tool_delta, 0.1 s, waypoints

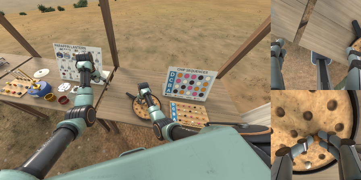R 59 755 428, 0 100 0, -98 0 18, 10, tips 0 -14 145, 12 13 146, -12 14 147. L -282 527 447, 0 100 0, 97 0 24, 126, tips 0 75 145, 12 -74 147, -12 -74 147. Base. Camera 793, 0 79 61, 100 0 0

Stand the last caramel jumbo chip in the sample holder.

R500500500500500499494t500502500i500495500m500496500 L500500500500500500500 B500500500
